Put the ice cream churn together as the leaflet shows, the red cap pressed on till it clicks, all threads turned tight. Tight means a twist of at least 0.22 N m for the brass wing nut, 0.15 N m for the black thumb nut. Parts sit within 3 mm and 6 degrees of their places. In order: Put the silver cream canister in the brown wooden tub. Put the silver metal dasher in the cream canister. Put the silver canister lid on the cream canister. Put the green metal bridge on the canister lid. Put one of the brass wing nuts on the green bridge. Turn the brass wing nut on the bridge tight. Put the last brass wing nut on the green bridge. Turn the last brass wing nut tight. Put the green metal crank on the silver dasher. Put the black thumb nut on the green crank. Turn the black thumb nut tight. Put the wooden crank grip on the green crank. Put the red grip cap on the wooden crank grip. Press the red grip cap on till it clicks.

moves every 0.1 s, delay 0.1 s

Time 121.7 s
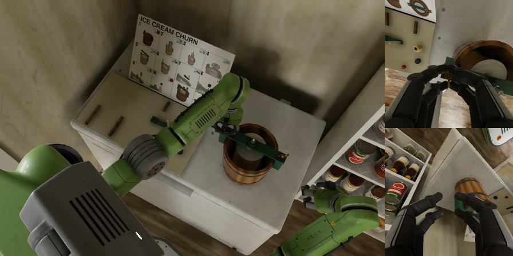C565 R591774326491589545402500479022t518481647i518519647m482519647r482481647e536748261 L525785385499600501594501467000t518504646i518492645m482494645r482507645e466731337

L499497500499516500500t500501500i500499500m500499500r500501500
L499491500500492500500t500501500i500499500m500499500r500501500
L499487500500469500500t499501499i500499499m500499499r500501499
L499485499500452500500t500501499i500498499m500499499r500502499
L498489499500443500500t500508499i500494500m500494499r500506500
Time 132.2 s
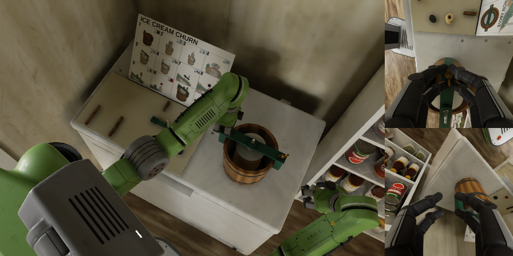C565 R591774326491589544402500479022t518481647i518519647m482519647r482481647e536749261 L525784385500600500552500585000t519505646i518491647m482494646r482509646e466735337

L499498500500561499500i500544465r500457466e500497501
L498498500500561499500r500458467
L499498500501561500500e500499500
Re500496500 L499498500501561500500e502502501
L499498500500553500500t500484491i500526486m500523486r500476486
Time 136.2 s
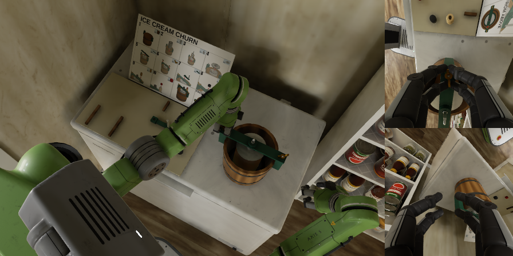C565 R591774326491589544402500479022t518481647i518519647m482519647r482481647e535747261 L525785386500600499550501586000t518504646i518490646m482495645r482509646e466736337

L498498500500554499500r500459469
L498498500500554499500t500470478e500497500
L498498500501554499500
L498498500501554499500e501499501
Re502499501 L498498500500554500500e502502502
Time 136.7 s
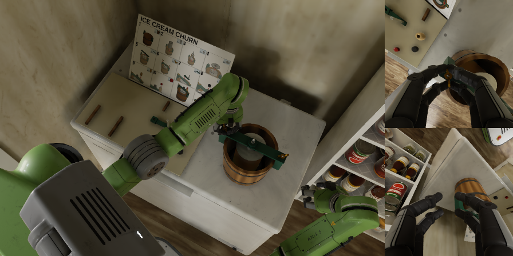C565 R591774326491589545402500479022t518481647i518519647m482519647r482481647e535748261 L525785385500600500600500494000t519503646i518490646m482495645r482508645e465732337

L498498500500552500500t500476485i500536477m500532478r500467479
Re501498501 L498498501500542499500t500491495i500514494m500512494r500488494e501499502
L498497501500528499500t500501500i500499500m500499500r500500501
L498493501500504500500t500501500m500499500r500501500
L499488500500481500500t500501500i500498500m500498500r500501500
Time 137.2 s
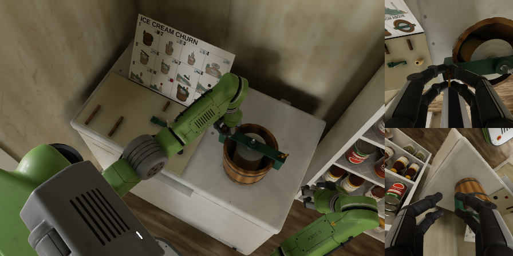C565 R591774326491589544402500479022t518481647i518519647m482519647r482481647e535747261 L525784386500600500580500439002t519507647i518489647m482493646r482511647e465732337

L499486500500460500500t500501499i500498500m500498500r500501499
L498488500500446500500t500506499i500494500m500495500r500505500
L498492499500440500500t500509500m500493501r500506500
L499495499500439500500i500497500r500504501
L499498499500439500500m500496500r500502500
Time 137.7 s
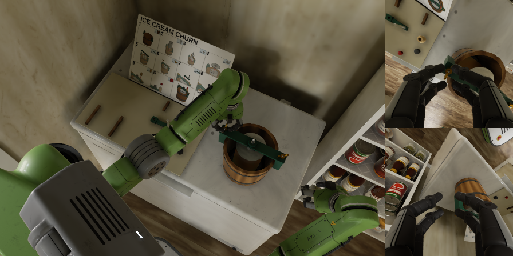C565 R591774326491589544402500479022t518481647i518519647m482519647r482481647e535747261 L525779386500600500598500518013t519514646i518484647m482487646r482515646e466734338

L499499500500439500500m500498500
L499500499499439500500m500498500
L498500499499439500500e503503503
Re501502502 L498500500500439501500e501497501
L498499500500439501500
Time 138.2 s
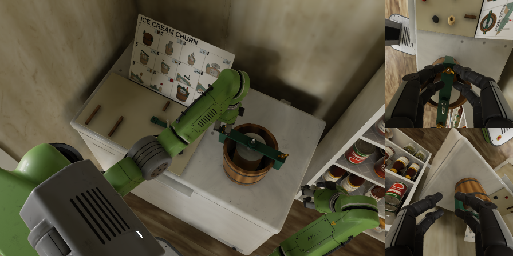C565 R591774326491589544402500479022t518481647i518519647m482519647r482481647e535747261 L525779386500600500526500596016t519516646i518484647m482484646r482516646e467739339

L499500499500439500500e502502502
L499500499500439500500e501500501
L499503499500440500500e500501501
L498506500500444500500t500498500i500503500m500502500r500498500
L498511500500466500500t500495500i500505500m500504500r500496500
